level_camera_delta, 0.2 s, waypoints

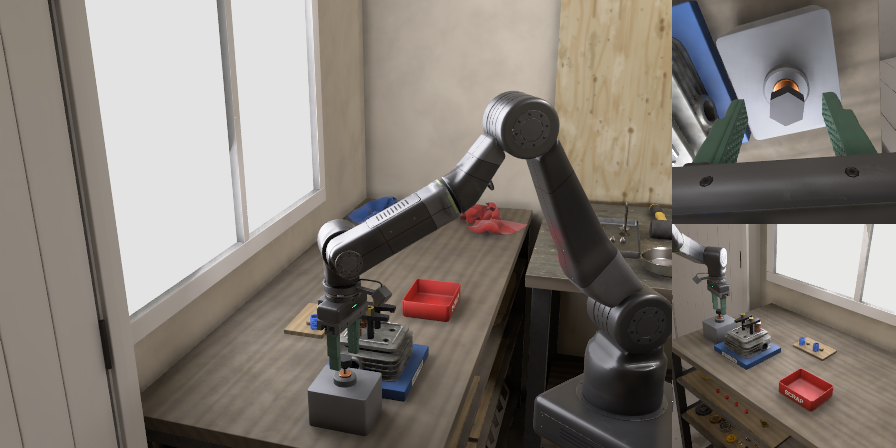R -7 652 1182, 0 100 0, -50 0 -87, 60. Base. Camera 785, -1 31 95, 100 4 0

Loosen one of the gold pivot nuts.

R503477507500528500475 B500500500
